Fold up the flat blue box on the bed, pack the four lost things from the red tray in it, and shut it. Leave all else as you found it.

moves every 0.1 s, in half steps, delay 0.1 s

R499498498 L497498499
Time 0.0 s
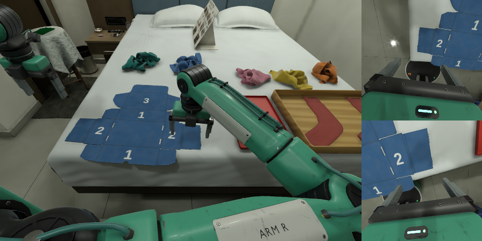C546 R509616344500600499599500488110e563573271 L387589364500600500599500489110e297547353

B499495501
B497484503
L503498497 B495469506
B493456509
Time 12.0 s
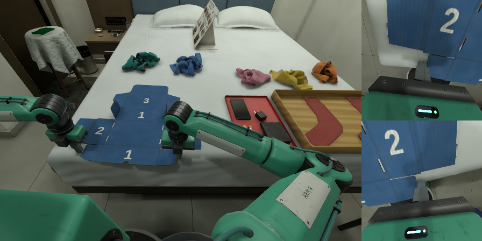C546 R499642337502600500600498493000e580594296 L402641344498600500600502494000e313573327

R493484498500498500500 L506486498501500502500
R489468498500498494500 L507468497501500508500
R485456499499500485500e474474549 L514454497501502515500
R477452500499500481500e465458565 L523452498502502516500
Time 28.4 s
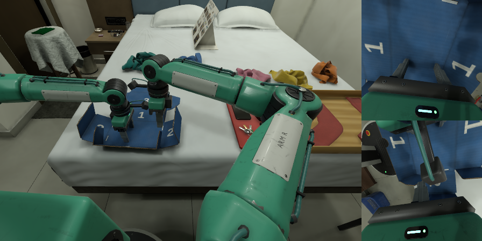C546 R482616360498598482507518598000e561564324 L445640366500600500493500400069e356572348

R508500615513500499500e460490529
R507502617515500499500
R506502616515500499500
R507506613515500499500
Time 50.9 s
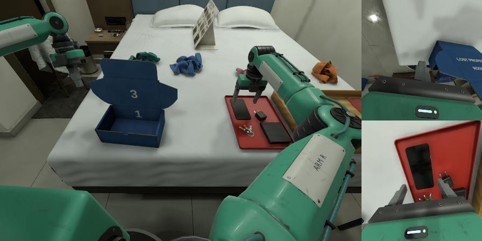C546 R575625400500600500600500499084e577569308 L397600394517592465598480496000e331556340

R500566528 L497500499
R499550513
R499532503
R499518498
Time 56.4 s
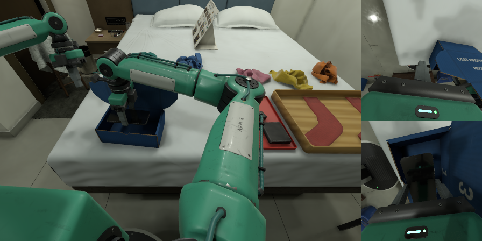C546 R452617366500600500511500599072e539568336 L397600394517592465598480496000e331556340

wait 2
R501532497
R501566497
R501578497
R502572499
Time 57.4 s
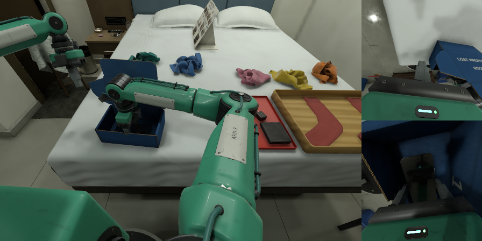C546 R452639366500600500511500599072e538581334 L397600394517592465598480496000e331556340

hold
R499500498500500500510
R499498498500500500509
R501498497
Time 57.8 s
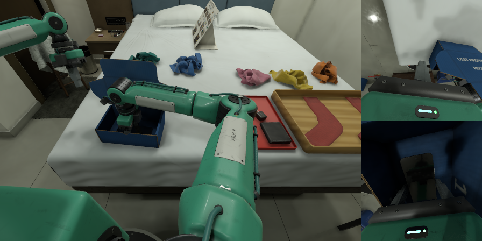C546 R452641366500600500511500599082e538581334 L397600394517592465598480496000e331556340

hold
hold
hold
R501472497e500480504
R501442497
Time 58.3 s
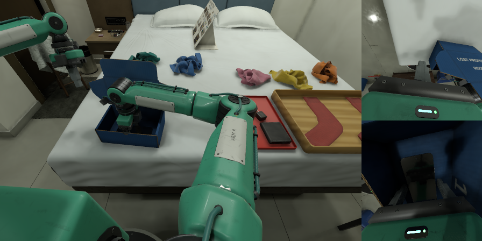C546 R452639366500600500511500599081e538579334 L397600394517592465598480496000e331556340

R506410498
R516394496
R545404489
R579428482
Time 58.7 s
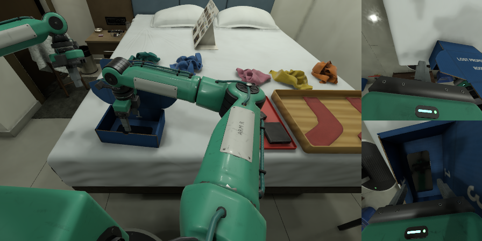C546 R456618365500600500511500599081e543570334 L397600394517592465598480496000e331556340

R605460479e588476455
R617488474
R619498475
R620500477500502500500
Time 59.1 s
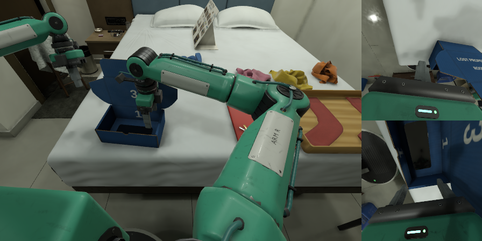C546 R481613360500600500511500599081e564567321 L397600394517592465598480496000e331556340

R619500480500510500500
R618500484499518498504e575494422
R621498492499526498500e566492421
R621498498500536500503e561494419
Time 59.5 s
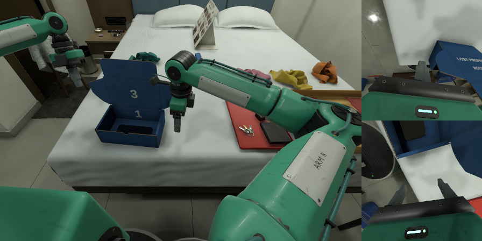C546 R507614357500600500524500597085e582566303 L397600394517592465598480496000e331555340

R620500501500542500500
R621500503499546498500
R621498503499546498500
R621498503500546500505
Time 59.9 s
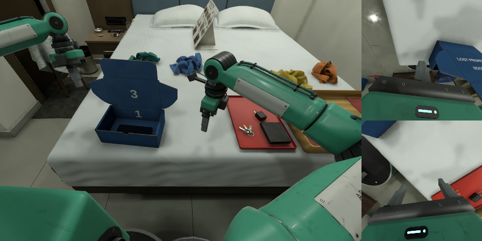C546 R534614358500600500555500583088e592565286 L397600394517592465598480496000e331556340

R619502503500546500500
R619506503500546500503e519494450
R618512501499544498500e516490457
R617516502501544497500
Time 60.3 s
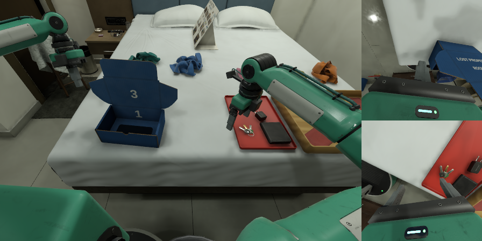C546 R561616358500600499581501559096e597564273 L397600394517592465598480496000e331555340

R615518505502546499500
R615520503500544500505
R617520502500544500500
R612520502501544497500
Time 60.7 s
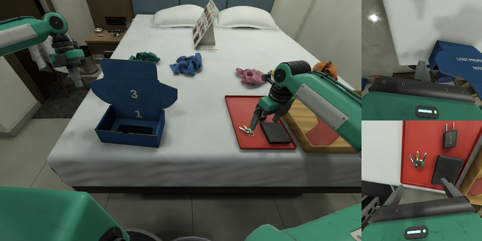C546 R587621359499600500596501528101e599564267 L397600394517592465598481496000e331556340

R593516503501536497500
R569512501500526500500
R545506500500518500500
R528502500501512497500
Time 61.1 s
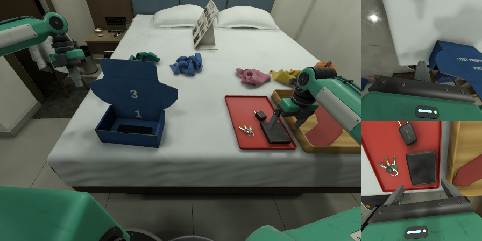C546 R604624360499600500600501506101e599565267 L397600394517592465598481496000e331556340

hold
hold
R497496499
R499496498500500500500
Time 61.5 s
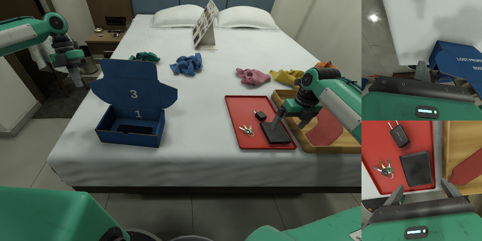C546 R606624360500600500600500504101e599565267 L397600394517592465598481496000e331556340

hold
R496502501500500500505
R489526517
R482550531500502500500e488512541
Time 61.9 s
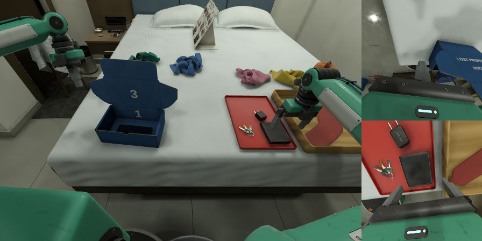C546 R605627362500600500600500504106e598566269 L397600393517592465598481496000e331556340

R483554528
R491540516
R495528504
R496516500
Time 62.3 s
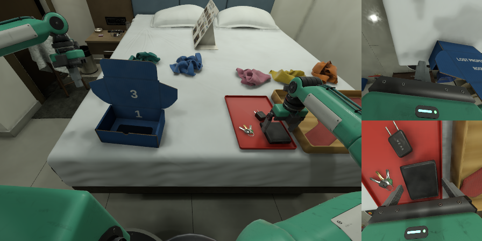C546 R603637366500600500600500503106e597569274 L397600394517592465598481496000e331556340

R486506497
R478500498
R480506499
R491512499
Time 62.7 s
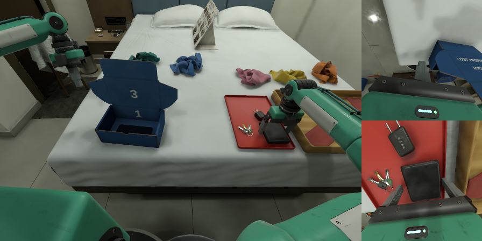C546 R600638366501600500600499503107e597569274 L397600394517592465598480496000e331556340

R495514498
R495516498
hold
R493516498500500504460
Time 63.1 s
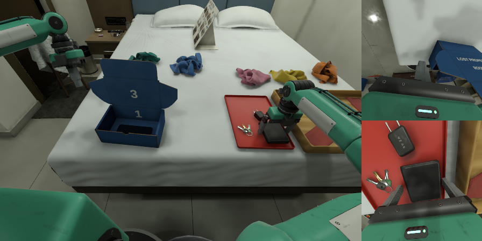C546 R600639366503600500600497503106e597569274 L397600393517592465598480496000e331556340

R493514498498500507460
R493514498499500509460
R493514498499500509490
R490514497499498509490
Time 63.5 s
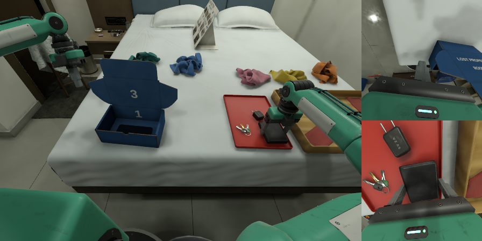C546 R601639366503600500600497502087e597569274 L397600393517592465598480496000e331556340

R490514497498498507490
R490514497498500507490
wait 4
R490488497
R486458497
R466428494
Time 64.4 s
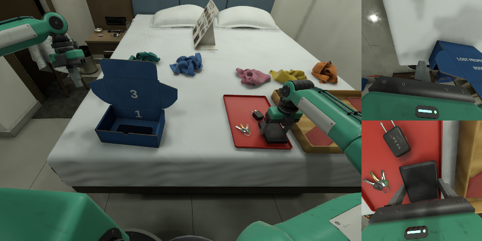C546 R600637366501600500600499502086e597569274 L397600394517592465598481496000e331556340

R434416489501502502500
R402438486500504500500e501482502
R383466485500506500500e498490507
R374478484500506500500e495500515
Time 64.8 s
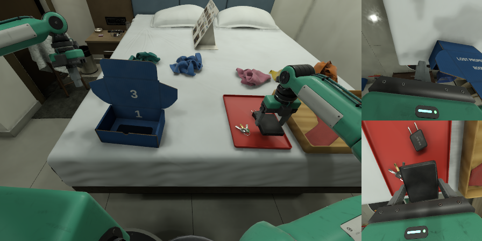C546 R583623364500600500600500500086e597565272 L397600393517592465598480496000e331556340

R372478485500506500500e492500524
R372478485e488500535
R373480483499504503500e484504543
R371480483499506503500e481502550
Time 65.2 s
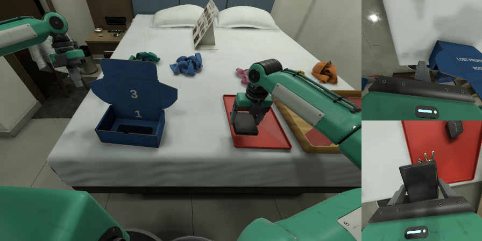C546 R556619361501600500600499496086e595565278 L397600394517592465598481496000e331555340

R372478485500506500500e476502559
R374478484500506500500e470502565
R374478484501506502500e463504570
R373482487501504502500e455504577
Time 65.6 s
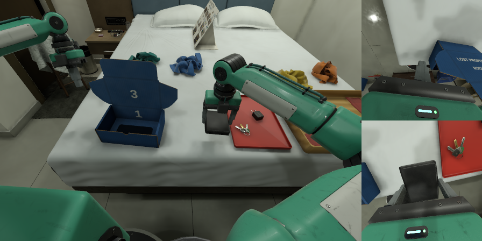C546 R528615357500600500600500491086e589566291 L397600394517592465598481496000e331555340

R372486491500504500500e445504586
R372490502e433506592
R372494513e423502594
R374500519e413502591
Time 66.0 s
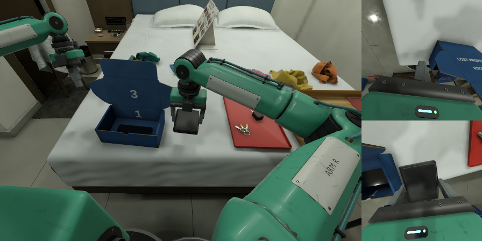C546 R500612357501600500599499489086e575566311 L397600394517592465598481496000e331556340

R375502520501500502500e407504585
R376504522
R376504522
R376502522
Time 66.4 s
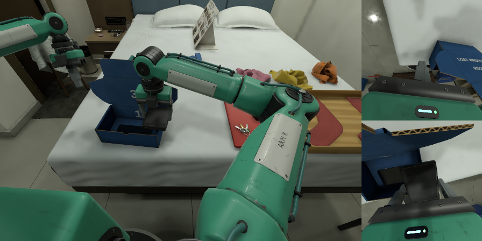C546 R472613362500600499599499489086e554567329 L397600394517592465598480496000e331556340

R380504523
R400502519
R426502514e431496527
R452500508 Le505492502
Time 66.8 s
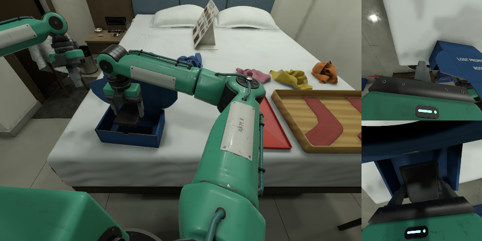C546 R448614367501600500599499489086e533567338 L397600394517592465598480496000e331556340

R472498505
R487498501
hold
hold
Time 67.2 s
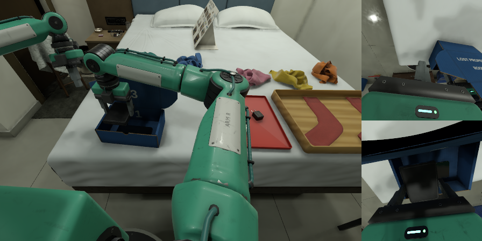C546 R442615368500600500599500489086e529567339 L397600394517592465598480496000e331555340

hold
R504528499
R502560499
R502572499
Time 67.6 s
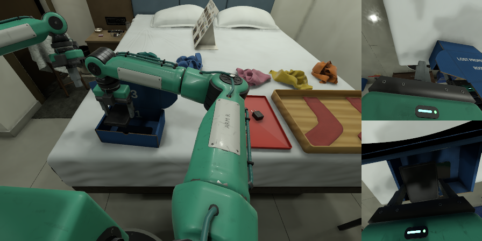C546 R442621368500600500599500489086e530570339 L397600394517592465598480496000e331555340

R502568499
R502556499
R501542497
R501526497
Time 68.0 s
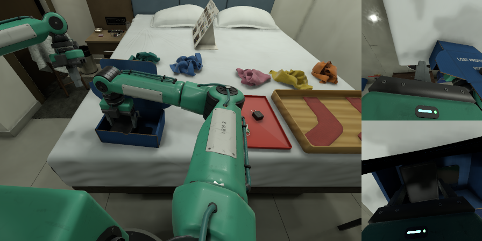C546 R443634369500600500599500489086e529578338 L397600394517592465598480496000e331555340

R501514497
R502506499
R502500499500500500517
hold
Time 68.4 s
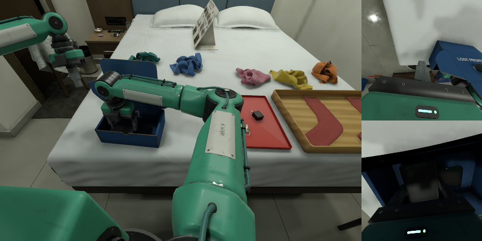C546 R443636369501600500599499489097e529579338 L397600394517592465598480496000e331555340

hold
hold
hold
hold
R501472497
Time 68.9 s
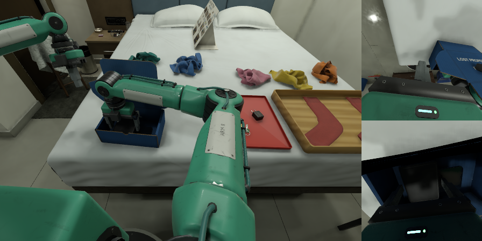C546 R443637369500600500599500489103e529579337 L397600394517592465598480496000e331555340

R503442497
R509412496e512452504
R525398492
R561418485
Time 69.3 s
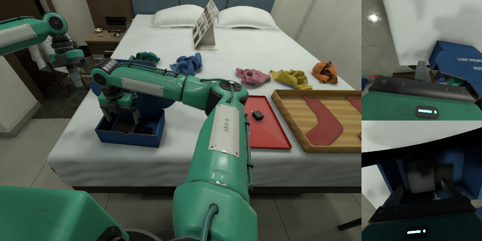C546 R445619368500600500599500489103e532569338 L397600394517592465598480496000e331555340

R598454477
R617482474
R620494473e603498445
R620500471e602496437
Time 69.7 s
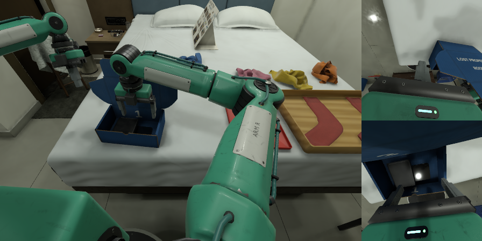C546 R469613363500600500599500489103e554567328 L397600394517592465598480496000e331555340

R620502473e597498430
R621502479
R622500487499496498497
R621498498499492498500
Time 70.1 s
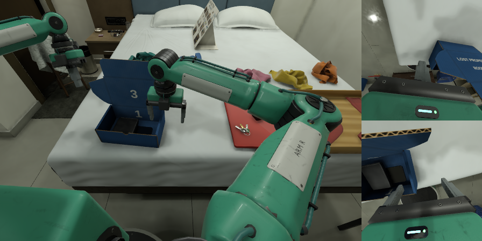C546 R495614358500600500600500490100e575567312 L397600394517592465598480496000e331555340

R620498511500490500500
R618498523500488500500
R619498529499486498496e537490447
R616498533499486498500e528490457
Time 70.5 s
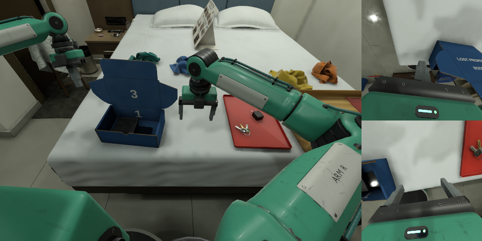C546 R522614363499600500600501500096e586566297 L397600394517592465598480496000e331554340

R616498533501486497500e522496463
R616502533502486499500e519498467
R616504534500486500495e513496478
R616508533499486498500
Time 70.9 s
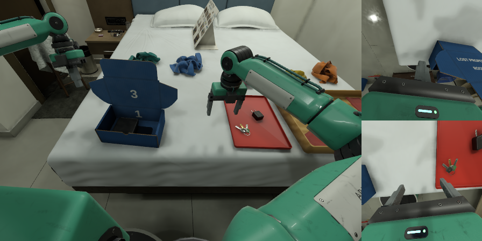C546 R548615371499600499599501510091e591565289 L397600394517592465598480496000e331555340

R614512533501484497500
R614516533502484499500
R613518531502486499495
R611518532501486497500e491504516
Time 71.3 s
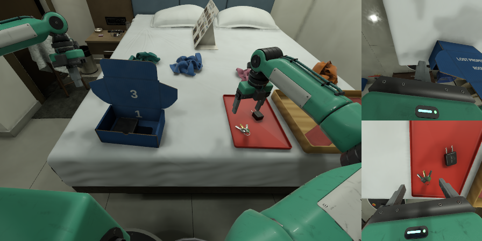C546 R574618378499600500598501522086e592566287 L397600394517592465598480496000e331555340

R607518532501486497500e487502527
R588514528502488499500e486498529
R568510521499490498500e483504528
R542504514501494497500e487504527
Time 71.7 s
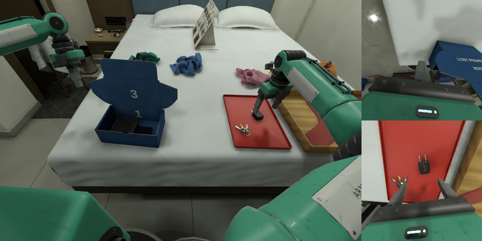C546 R595622384499600499595501531086e589566292 L397600394517592465598481496000e331555340

R523502508
R510500503502498499500
hold
hold
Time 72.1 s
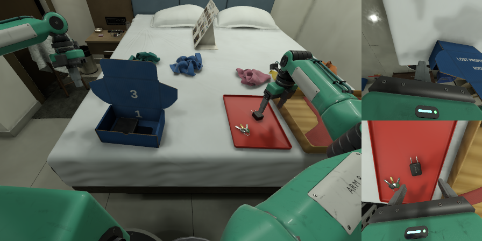C546 R599623386500600500595500532086e589566293 L397600394517592465598481496000e331555340

hold
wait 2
R494496500
hold
hold
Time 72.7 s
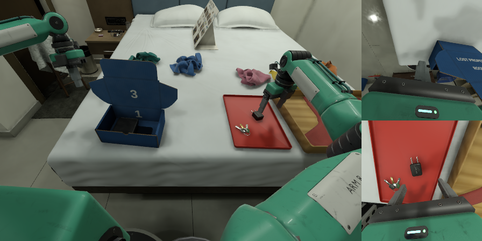C546 R598623386500600500595500532086e588566293 L397600394517592465598481496000e331555340

hold
R485518510500502500481
R473540523500502500468
R470552527
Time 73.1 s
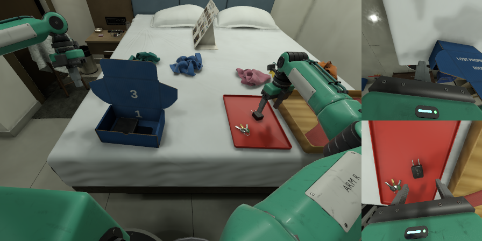C546 R595627388500600500595500531055e587568296 L397600394517592465598481496000e331555340

R474550523
R487544511500502500500
R494534502
R497522499
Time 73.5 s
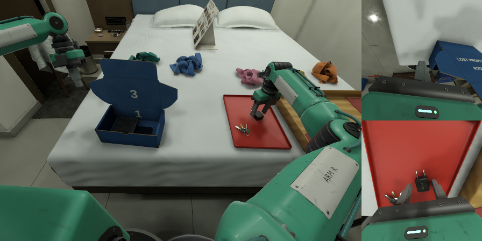C546 R592638392500600500595500531054e584572300 L397600394517592465598481496000e331555340

R497514499
hold
hold
R497496499500500500460
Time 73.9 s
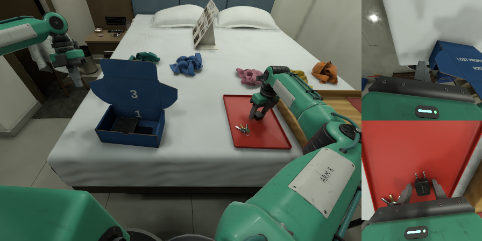C546 R592640392500600500595500531054e583573300 L397600394517592465598481496000e331555340

R499496498500500500460
R499498498499500498460
R499498498499500498490
R497498497500500500490
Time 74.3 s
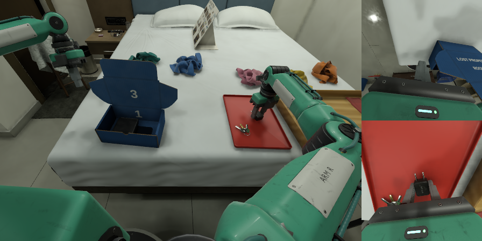C546 R592640392500600499595500531035e583573300 L397600394517592465598480496000e331555340

R497498497500500500490
R499498498
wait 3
R499498498502500499500
hold
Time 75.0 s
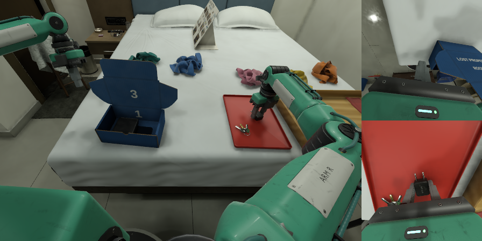C546 R592640392500600500595500531035e583573300 L397600394517592465598480496000e331555340

hold
hold
R497470499
R492440497
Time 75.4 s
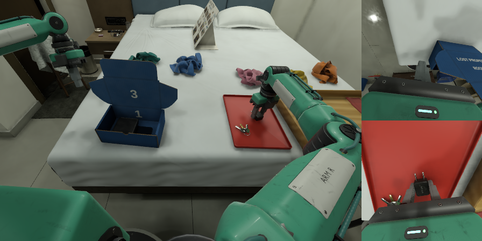C546 R592638392500600500595500531035e584573299 L397600394517592465598481496000e331555340

R466420483500504500500e513466489
R435420470500510500500
R409442458500514500500
R389468451498516501500
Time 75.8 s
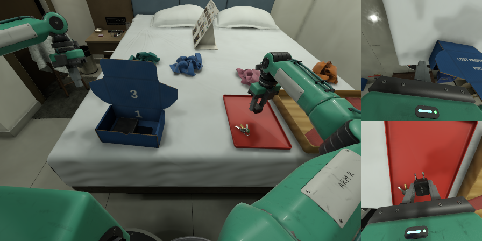C546 R579623386501600501597499525035e588567293 L397600394517592465598480496000e331555340

R380482445498518501500
R378482446501518502500e506496489
R378480446501518502500e501496497
R378480446499516503500e494500511
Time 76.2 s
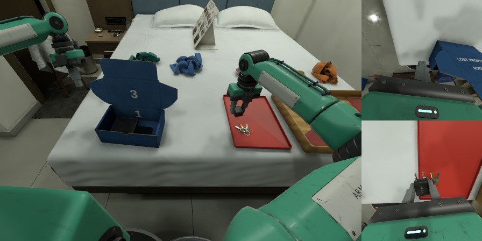C546 R553619375501600501599499511035e590566290 L397600394517592465598480496000e331554340

R379484448499516503500e490498519
R377484447498518501500
R377482447498518501500
R377482449501516502500
